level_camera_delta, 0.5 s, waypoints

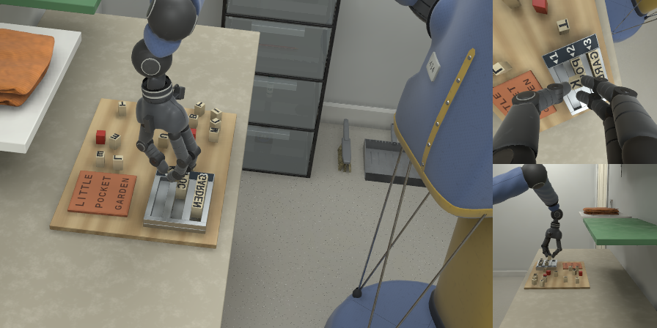R -67 1052 1347, 16 99 0, 86 -14 -49, 12, tips 0 -18 176, 15 19 178, -15 13 176. Base. Camera 1148, 5 61 79, 100 -9 0

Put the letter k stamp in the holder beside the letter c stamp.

R514502472497494497488t500504499i500493498m500500500 B500500500
